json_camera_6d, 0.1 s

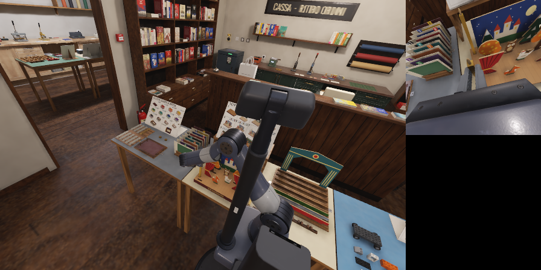R -13 166 1129, 36 13 92, 85 36 -38, 11. Base. Camera 972, 9 -81 -58
{"arm": {"position": [-0.013, 0.166, 1.129], "rotation": [0.388, -0.922, -0.017, 0.848, 0.364, -0.384], "gripper": 0.011}, "base": [0.000, 0.000, 0.000]}

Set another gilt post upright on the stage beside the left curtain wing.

{"arm": {"position": [-0.013, 0.166, 1.129], "rotation": [0.387, -0.922, -0.017, 0.849, 0.364, -0.384], "gripper": 0.024}, "base": [0.000, 0.000, 0.000]}
